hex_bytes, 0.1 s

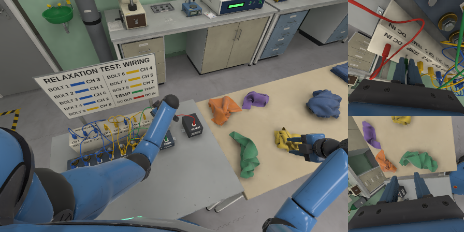R 488 629 313, -9 86 51, 10 51 -85, 40. L -110 759 578, -43 83 36, -65 0 -76, 11. Base. Head 15 54. Camera 1755, 0 81 59, 100 0 0

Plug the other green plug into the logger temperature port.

80080080080080080093681480181D800800800FF4800800800800800
